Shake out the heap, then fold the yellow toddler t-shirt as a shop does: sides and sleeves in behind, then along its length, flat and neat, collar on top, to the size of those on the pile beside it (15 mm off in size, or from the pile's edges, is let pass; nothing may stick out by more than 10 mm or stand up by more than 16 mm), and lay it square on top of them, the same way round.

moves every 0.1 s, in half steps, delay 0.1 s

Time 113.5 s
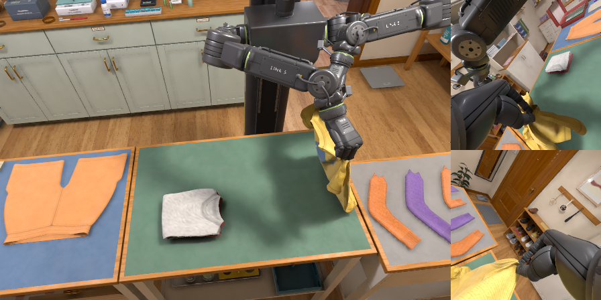C550 R570645368508599486546483413000t512526605i515538604m505538553r492536547l482535543e489605434 L565646423493599489549513586000t512471605i514459605m505462553r491464547l482465543e651604472

R534438510495500497500e537480511 L532438509497500501500
R534436510495500497500e538478514 L530438508497500501500
R533434511493500496500 L529436509497500501500
R531434510493500496500 L526434510497500501500
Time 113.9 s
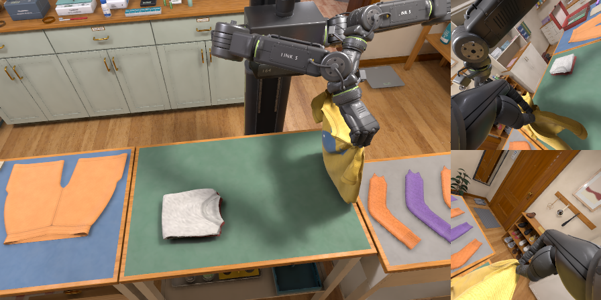C550 R576634369510598483546480413000t512526605i515538604m505538553r492536547l482535543e496602436 L571635425492599487549515586000t512471605i514459605m505462553r491464547l482465543e656604479

R528432511493500496500 L526434510497500501500
R525436509495500497500 L523436508497500501500e508492523
R515454506 L515456506
R507476504497500498500 L505476503
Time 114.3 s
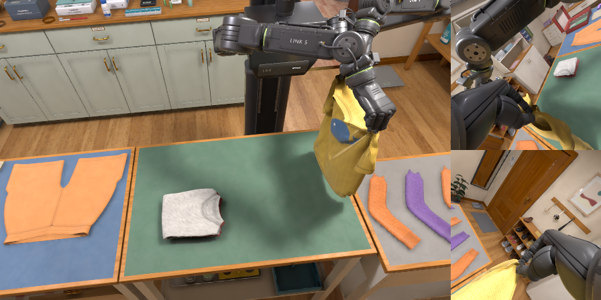C550 R581623371511597479545477414000t512526605i515538604m505538553r492536547l482535543e501599439 L576624426491599485549517586000t512471605i514459605m505462553r491464547l482465543e658603483

L499494502500500500500
hold
R496500503500500500500
hold
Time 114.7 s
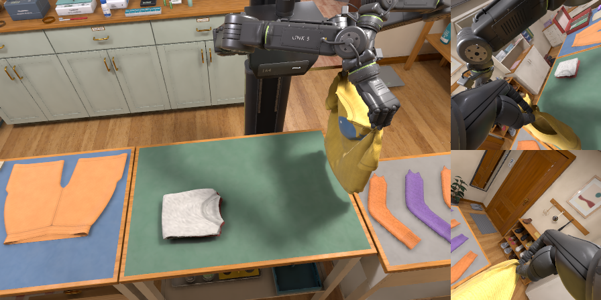C550 R582621371512597478545475414000t512526605i515538604m505538553r492536547l482535543e503598439 L577623426491598485549517586000t512471605i514459605m505462553r491464547l482465543e658603484

hold
hold
hold
R495498502 L495498502
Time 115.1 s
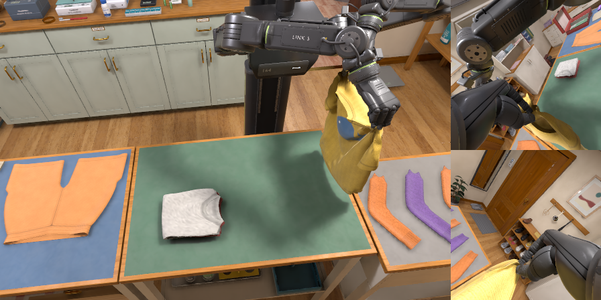C550 R582621371512597479545476414000t512526605i515538604m505538553r492536547l482535543e503598439 L577623426491598485549517586000t512471605i514459605m505462553r491464547l482465543e658603484

R492498502 L494498503
L494498503
hold
hold
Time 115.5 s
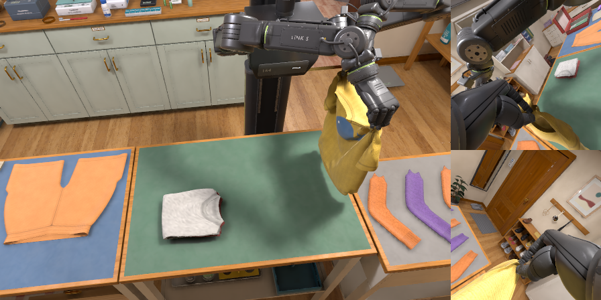C550 R582621371512597479545476414000t512526605i515538604m505538553r492536547l482535543e502598439 L576623426491598485549517586000t512471605i514459605m505462553r491464547l482465543e658602484

hold
hold
hold
hold
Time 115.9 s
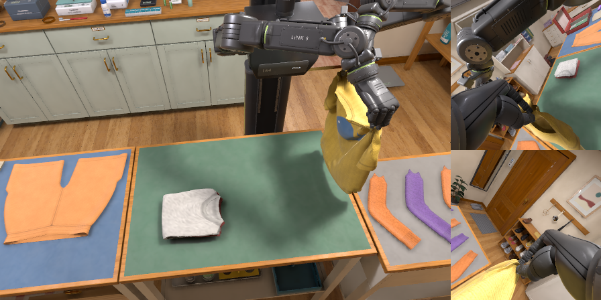C550 R582621371512597479545476414000t512526605i515538604m505538553r492536547l482535543e502598439 L576623426491598485549517586000t512471605i514459605m505462553r491464547l482465543e658602484

hold
hold
hold
hold
